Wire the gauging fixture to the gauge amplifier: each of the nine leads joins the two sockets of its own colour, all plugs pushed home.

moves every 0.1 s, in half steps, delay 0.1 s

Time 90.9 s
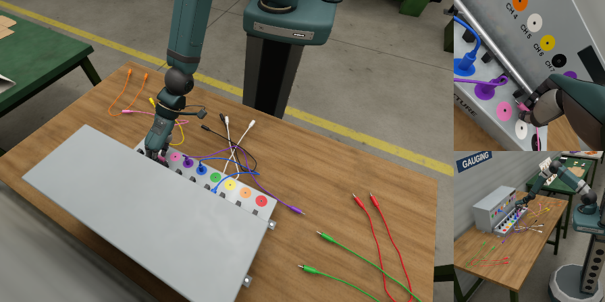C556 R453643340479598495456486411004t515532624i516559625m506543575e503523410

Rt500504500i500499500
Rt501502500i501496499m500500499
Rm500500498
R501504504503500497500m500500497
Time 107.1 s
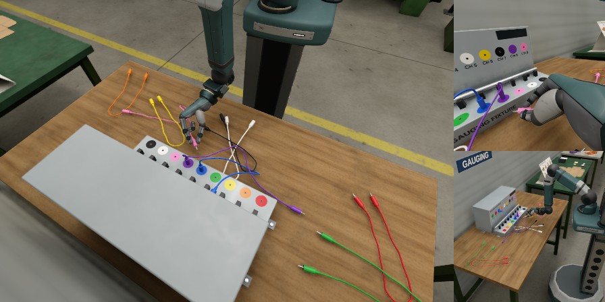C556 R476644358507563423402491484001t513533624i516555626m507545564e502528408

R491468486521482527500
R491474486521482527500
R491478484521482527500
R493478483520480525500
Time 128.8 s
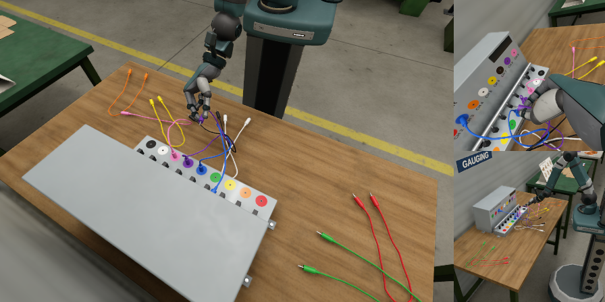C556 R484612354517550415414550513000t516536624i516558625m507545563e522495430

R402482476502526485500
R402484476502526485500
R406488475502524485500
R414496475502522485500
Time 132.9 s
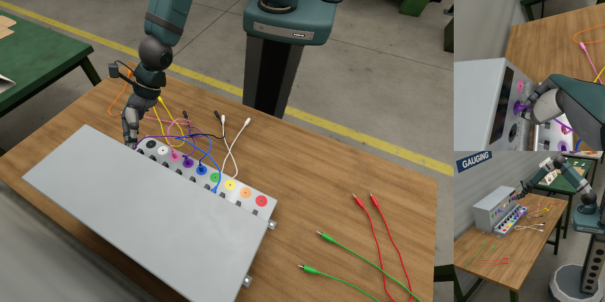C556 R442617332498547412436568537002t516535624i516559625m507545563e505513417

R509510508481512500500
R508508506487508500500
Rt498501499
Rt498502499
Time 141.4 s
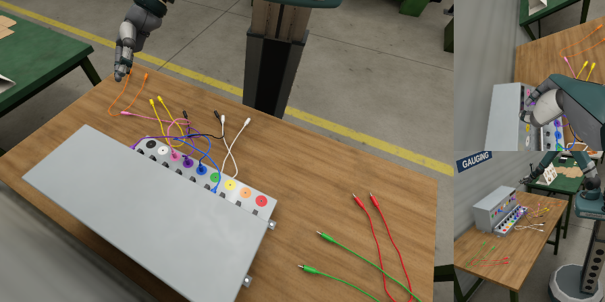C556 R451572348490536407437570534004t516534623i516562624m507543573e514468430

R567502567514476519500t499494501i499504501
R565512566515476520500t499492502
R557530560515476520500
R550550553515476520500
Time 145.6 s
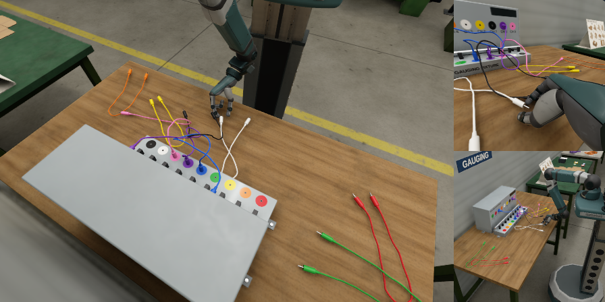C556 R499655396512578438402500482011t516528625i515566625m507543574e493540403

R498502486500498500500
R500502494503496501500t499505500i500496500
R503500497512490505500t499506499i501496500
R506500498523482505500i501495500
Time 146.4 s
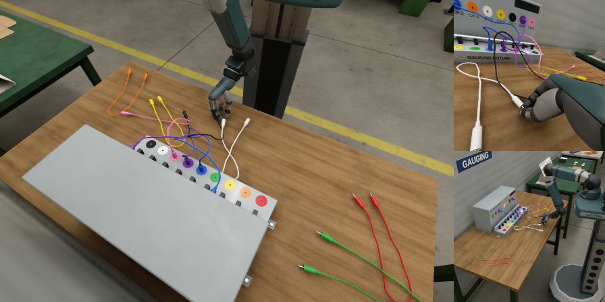C556 R500655394516589457407500464000t517537625i516559626m507543574e495530402

R510502497524470511500t499501499m500500499
R510502497523470512500t499502499i501495499m500500498
R508502498521470512500m500500497
R508502498521470512500
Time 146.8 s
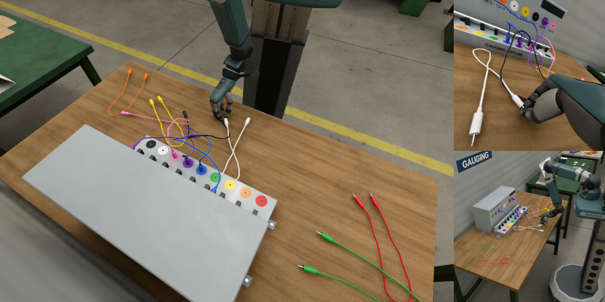C556 R501655394515596476416499445000t516538624i516558626m507543572e497524401

R510502497519468513500
R510502497517468514500
R510502497515468514500
R508502498516468516500
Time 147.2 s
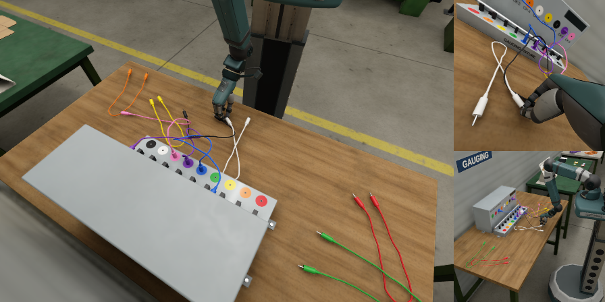C556 R502655394509599491430500428000t516539624i516558626m507543571e499520400

R508502498514468517500
R510504499514468517500
R510504499512468517500
R511504501512466517500
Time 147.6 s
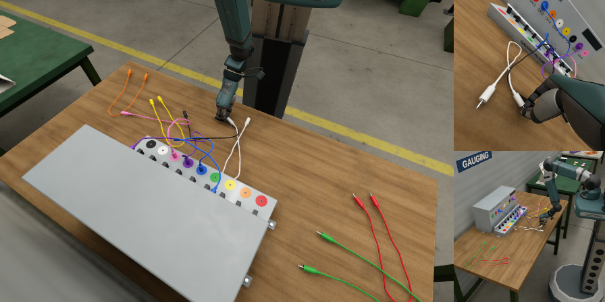C556 R503655394498600501448499415000t516539624i516558626m507543571e502518399

R511504501510466520500
R511504501509468520500
R509506501509468520500
R509506501509468520500
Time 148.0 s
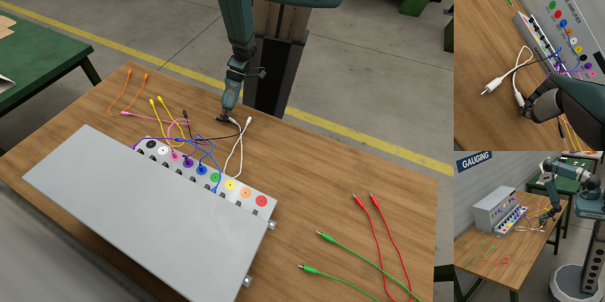C556 R504655394483598505469499405000t516538624i516558626m507543571e504518398

R511506503507468521500
R511506503505470522500
R509506503503470524500
R510506505503470524500
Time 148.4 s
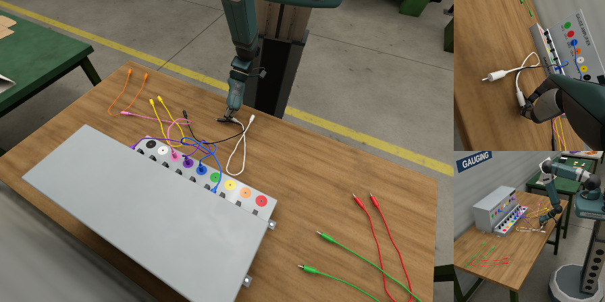C556 R504655394469595503488499401000t516538624i516558626m507543571e506521396

R510506505502470525500
R510506505500472525500
R510508505498472528500
R508508504496474528500
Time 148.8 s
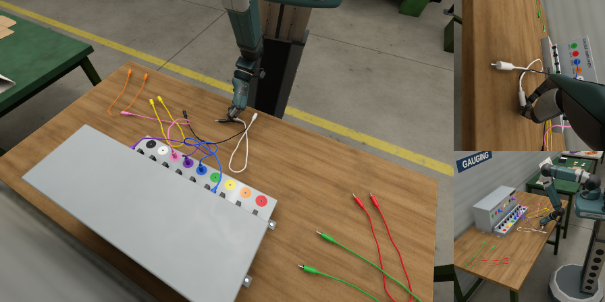C556 R505655394450587494510499401000t516538624i516558626m507543571e508526394

R508508504494476529500
R508508504494476529500
R506508506493478532500
R506510505491480532500
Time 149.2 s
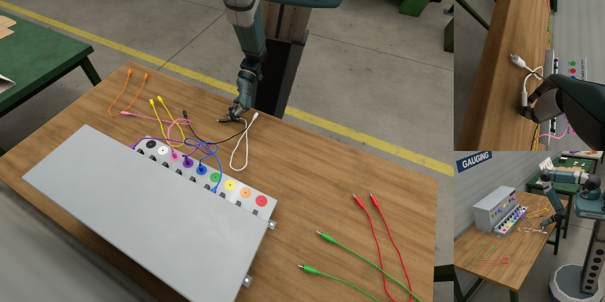C556 R506656394436574481527500404000t516538624i516558626m507543571e510535392

R506510505489482533500
R506508505491484530500
R503506503493490519500
R503504501
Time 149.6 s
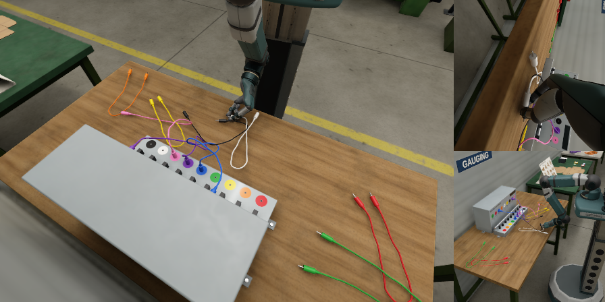C556 R506656395424557468539500408000t515538624i516559626m507543571e512548392

hold
hold
Rm500500499
Rt500499500i500498499m499500500
Rt500494500i500503499m500500502
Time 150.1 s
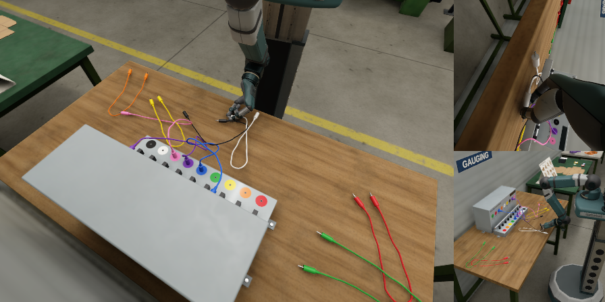C556 R506656395424556467539500408000t515538624i516559626m507543571e512550392

Rt500490500i500506499m500500502
Ri499507500m500500502
R501502502t500492500i499507500m500500502
Rt500495501i499506501
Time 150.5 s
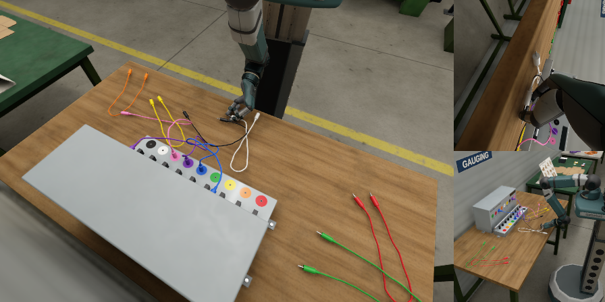C556 R506656395424556467539500408008t515530624i515563625m506544573e512550392

Rt501496501
R500500500
R500492500
R500480500t502500500
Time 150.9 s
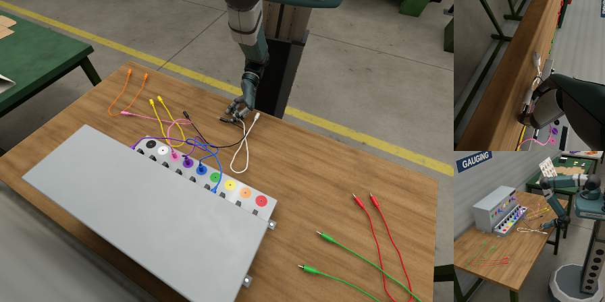C556 R507656395424556467539500408015t514526625i515568626m507544574e512550392

R500466500t501502500i501499500
R500456500t500502500i501498500
R500452500t499502500i500498500
R497454499
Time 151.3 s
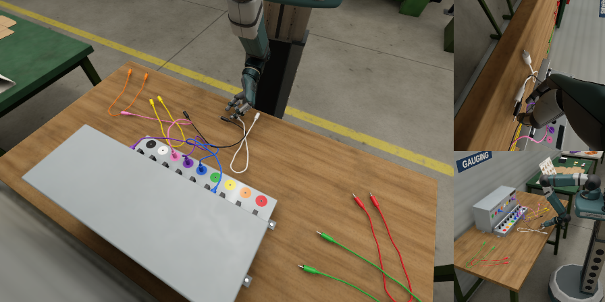C556 R507650395424556468539500408014t516526625i515567626m507544574e512544392

R497462499
R498472501
R500484500
hold
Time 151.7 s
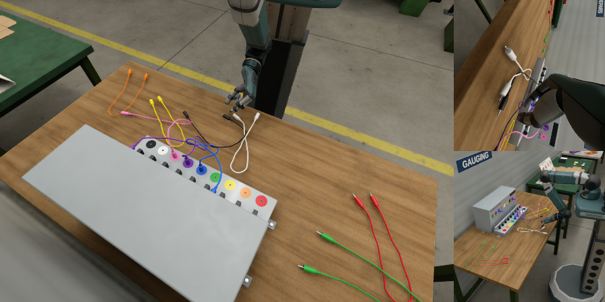C556 R507643395424556468539500408013t515527625i515566626m507544574e512536391

R500500500
hold
hold
hold
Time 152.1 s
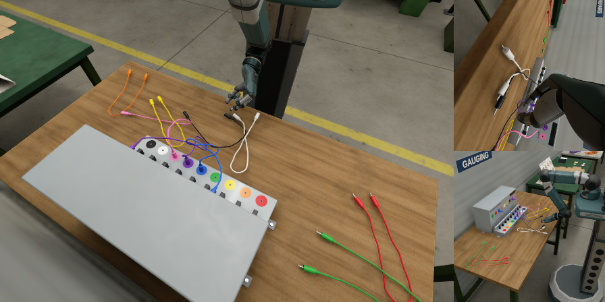C556 R507641395424556467539500408013t515527625i515566626m507544574e512536391

hold
hold
hold
R498500501499502496500t500501500i500499500
R496500501499506490500
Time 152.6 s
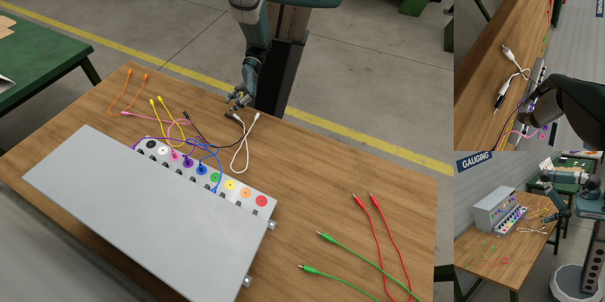C556 R507642395424556468539500408013t515528625i515566626m507544574e512536391

R496500501501512483500
R494500502501514477500
R494500502500518473500
R492500501497520471500
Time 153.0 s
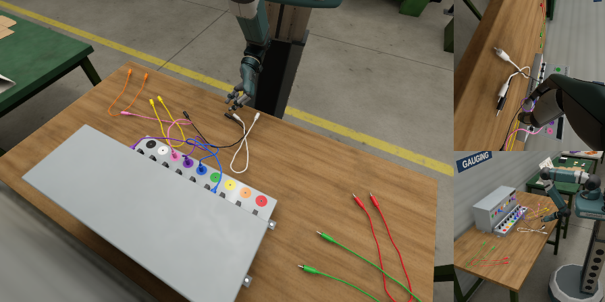C556 R506642395430566474531495405011t515528625i515566626m507544574e511532392

R492500502499522471500
R492500502499522471500
R492500502499524471500
R490500503499524471500
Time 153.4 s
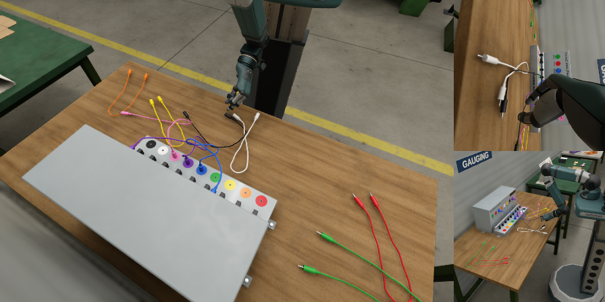C556 R505643396441579483514489402011t515528625i515566626m507544574e508525394

R490500501500524473500
R490502503498524473500
R490502503498526473500
R490502503498526473500
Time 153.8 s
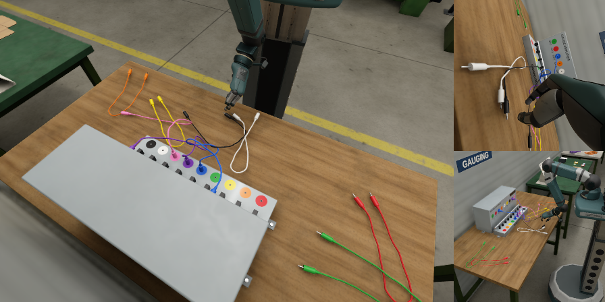C556 R504643397454588491497488401011t515528625i515566626m507544574e506519396

R492502502498526473500
R490502503498526473500
R490502503498528475500
R490504503498528475500
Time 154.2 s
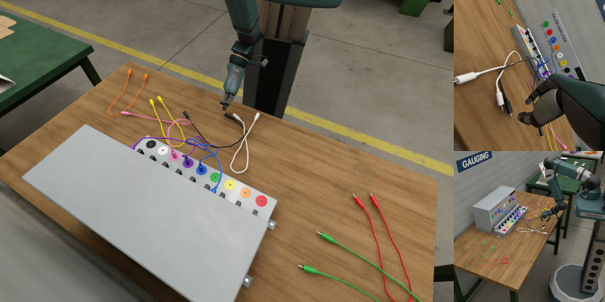C556 R502644398472596497473489404011t515528625i515566626m507544574e503514399

R491504505498528475500
R491502505498528475500
R491502505499528477500
R491502505500524481500
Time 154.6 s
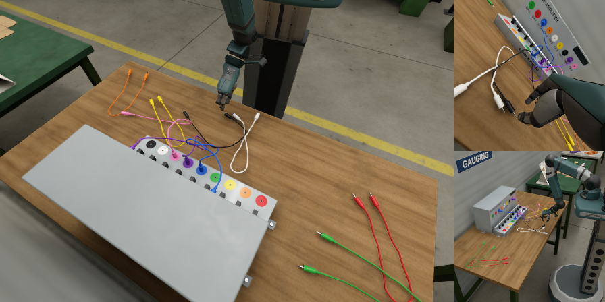C556 R501645399489599500452495412011t515528625i515566626m507544574e501511402

R493502504500520485500
R494502502499514490500
R498502501500508494500
hold
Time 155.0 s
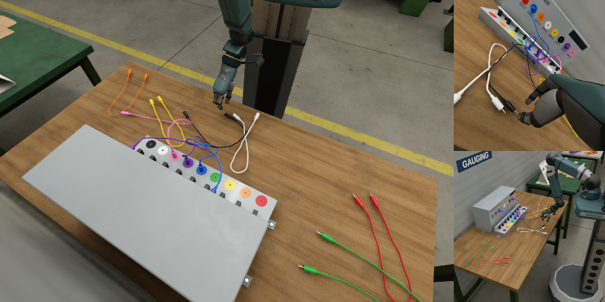C556 R501645399499600500441500419011t515528625i515566626m507544574e499508404

hold
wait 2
R499506498497502499500i500499500
R501514496
R502522493497504497500
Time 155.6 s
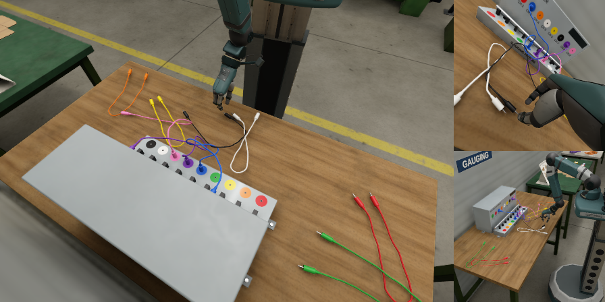C556 R501646399500600499440500420011t515528625i515565626m507544574e499509404

R503528491496506495500
R502530493496508495500
R501530497497506497500
R500524500
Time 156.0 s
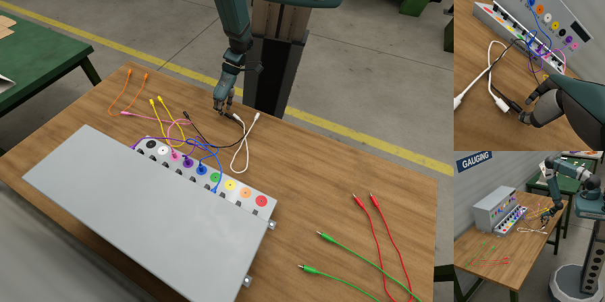C556 R501652397503600497437500423011t515528625i515565626m507544574e499515402

R502518499
R506510494500498500500
R511504488500494500500t500506500i500493500
R512500490
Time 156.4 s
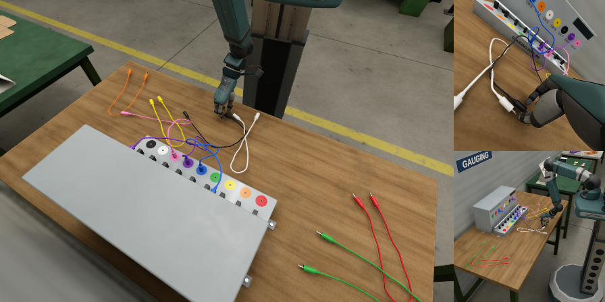C556 R502655397504600496437500423011t515528625i515565626m507544574e499519401

R508500498502496499500t500506500i501493500
R499502498506488506500t500506499i501492499
R494502495509478514500t500503499i501495499
R492504494512472517500m500500498
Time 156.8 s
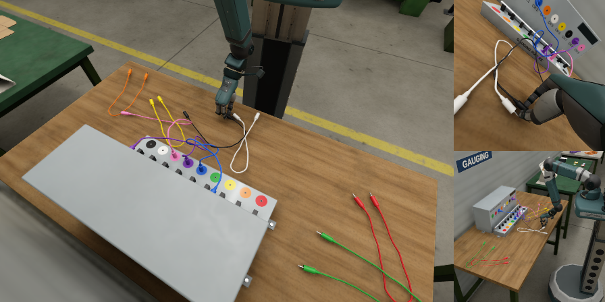C556 R503655396501600499443500418002t515533625i516558626m507544574e500518400

R491504492512470519500m500500497
R491504492510470520500i500498499
R491504492509470520500m500500498
R492506494507470521500
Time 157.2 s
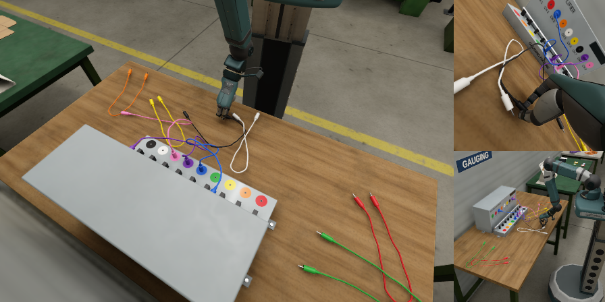C556 R501655395487599505461500408003t515532625i516557626m507544571e502518399

R492506494507470523500
R492506496505470523500
R494506495505472523500
R494506495503472524500
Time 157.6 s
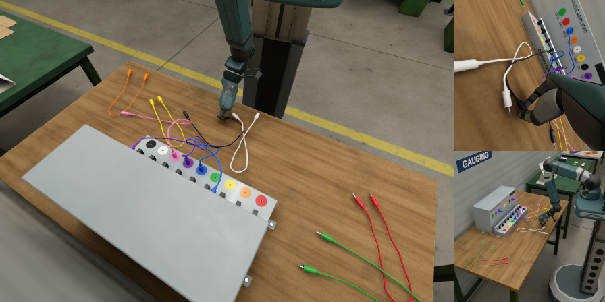C556 R499655394471595505481500402003t515532625i516557626m507544571e502519399

R494506495502472527500
R495506497502474527500
R495506497500474527500
R496506499498476528500
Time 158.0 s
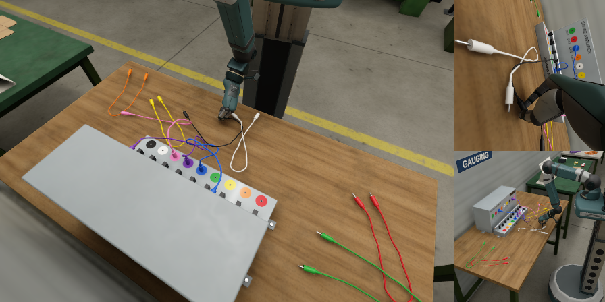C556 R497655393454589500499500400003t515532625i516557626m507544571e503522397

R496508499499476530500
R496508499497478530500
R498508501495480531500
R498508501495480531500
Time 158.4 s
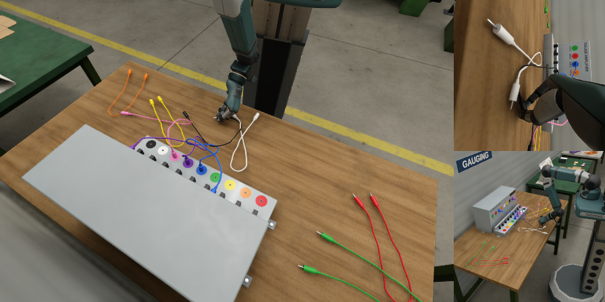C556 R496656392437577490516499401003t515533625i516557626m507544571e503530396

R498508501493482532500
R501508502492484534500
R501508502491486532500t501504499
R501506502496490520500
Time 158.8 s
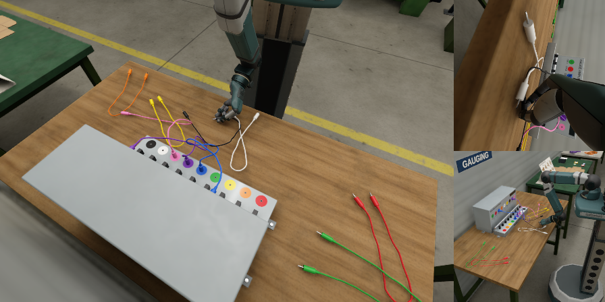C556 R496656392424561478528499404003t515533625i516557626m507544571e504541395

hold
hold
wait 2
Rt501508498i501494498m500500499
R497492499t502512496i502490496m500500497
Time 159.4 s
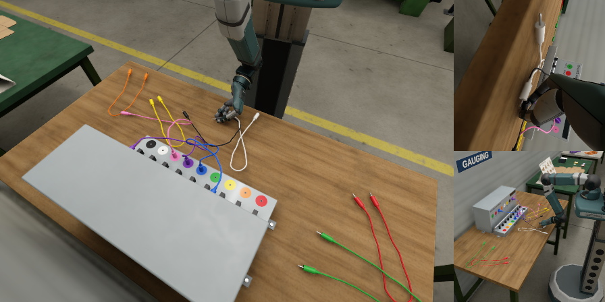C556 R496656392421556475531500405003t515533625i516558626m507544571e505545395

R497480497t502515495i502487495
R496466493503498503500m500500497
R494454489508494506500m500500497
R492444488514492510500m500500497
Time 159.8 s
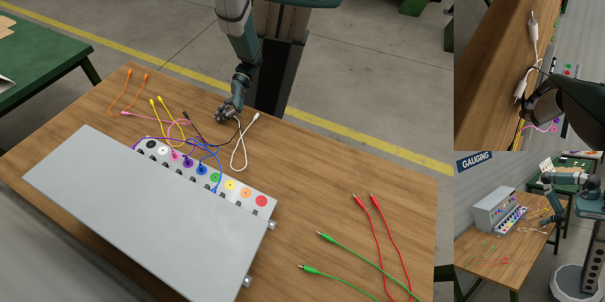C556 R495652391421556475531501405001t515535624i516557625m507544568e505541395

R491438486516488512500m500500497
R488430481521486512500
R486422475523486514500t501513496m500501498
R483416472523484514500
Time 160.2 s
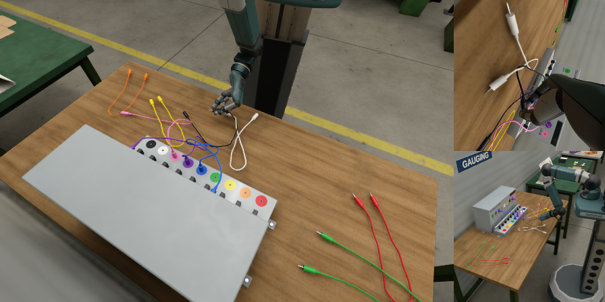C556 R493640388419552475538515409001t516535624i516557625m507544564e506523395

R480412469521484514500
R479410467521484514500
R478410465521482514500
R475422460523482514500
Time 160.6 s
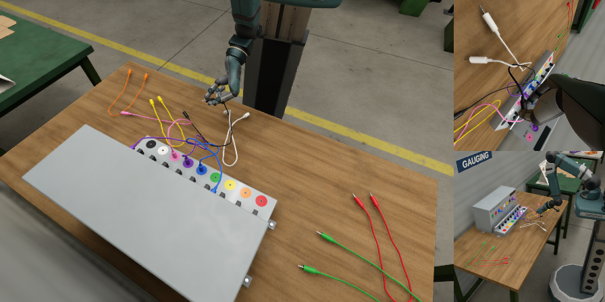C556 R490622382416548473545533417002t515535624i516557625m507545563e511497403

R468434451523482512500
R460454439521484512500
R455472430521482512500
R451488423523482512500
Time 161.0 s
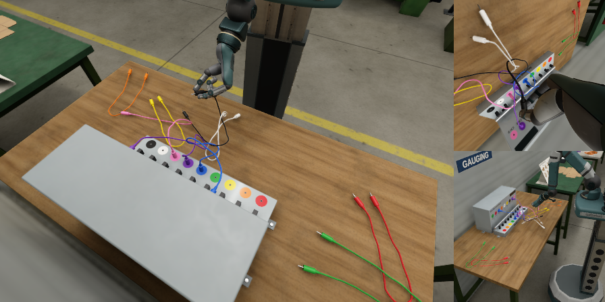C556 R483608372416544470551550430002t515535624i516557625m507545563e517479413

R449496418522482510500
R448500416520482510500
R448502416520480510500
R449504420520480510500
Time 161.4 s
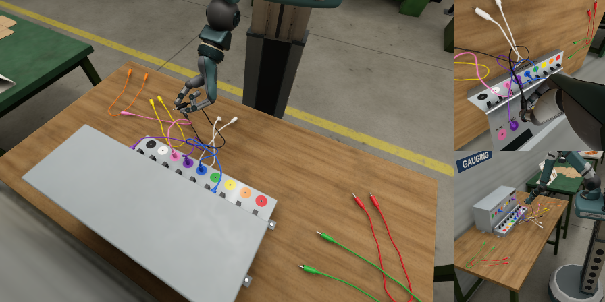C556 R473606355416542465555564446002t515535624i516557625m507545563e516480413

R453510423519480509500
R458518434519480509500
R465528444519480509500
R473536456517482507500
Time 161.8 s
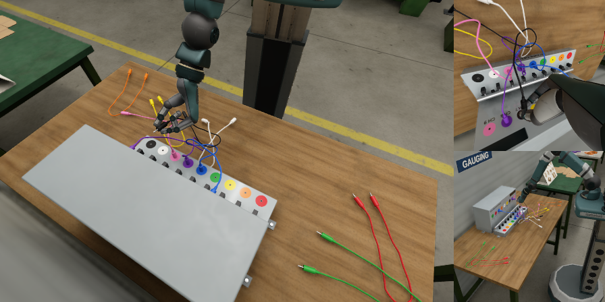C556 R463608339419542460556574464002t515535624i516557625m507545563e512488408

R481540466512486505500
R488534476508490504500
R493524483505494503500
R497512490
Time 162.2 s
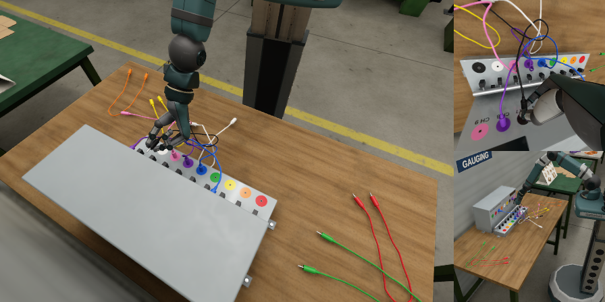C556 R458616331422543455557579477002t515535624i516557625m507545563e510497403

hold
R500500500
hold
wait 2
R495500491503504495500
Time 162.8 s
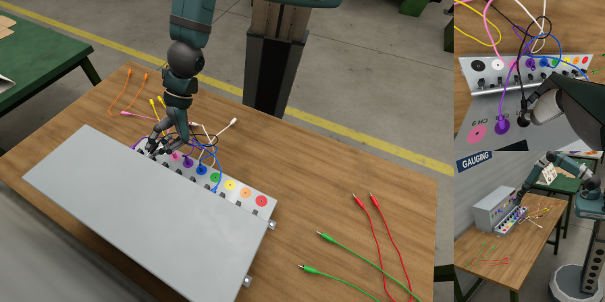C556 R457617330422543455557580479002t515535624i516557625m507545563e509499402

R491500484508506491500
R489500478509508489500
R490500480509510489500
R493500483
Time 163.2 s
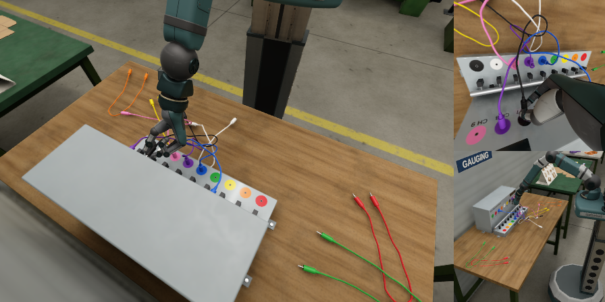C556 R456618328423549459560578480002t515535624i516557625m507545563e509501401

R494500489501502497500
R495500491
R496500493
R496500495t501512496i502488496m500500499
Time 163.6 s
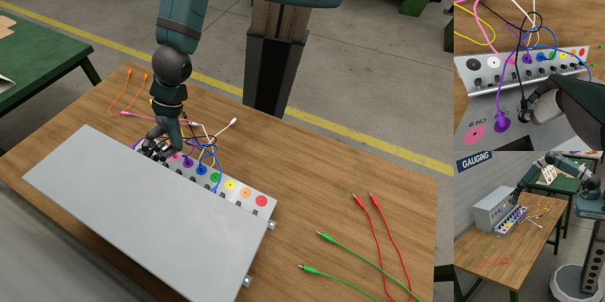C556 R455618325423552463562576480002t515535624i516557625m507545563e508504400

hold
hold
R499500498
Rt500513496i502486495
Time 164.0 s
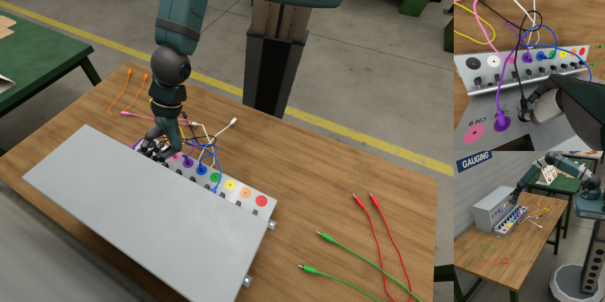C556 R454618325423552463562576480002t516535624i516558626m507545563e508504400

R499500496t501514496
R496500495i503485495
R496500495
hold
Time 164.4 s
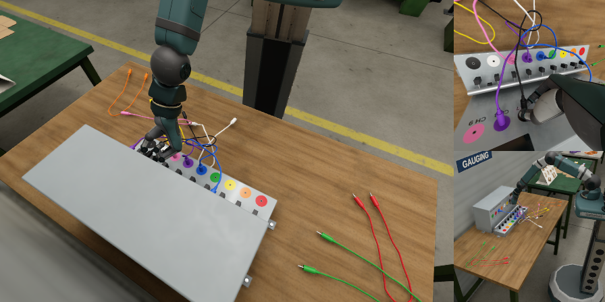C556 R454618324423552463562576480001t517535624i516558626m507545562e508504400

hold
R496500495t500517494i502482493
R496500493i502481492
R494498489
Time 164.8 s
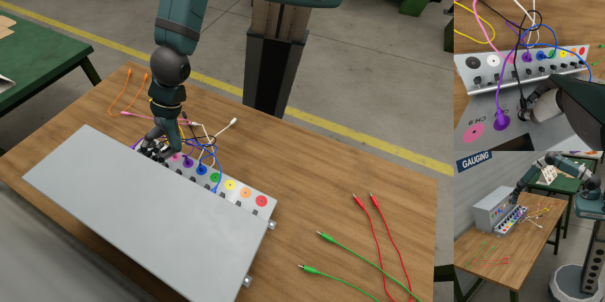C556 R454618324423552463562576480001t517535624i517558626m507545562e508505400

R492498488
hold
R494498494
Rt499518494
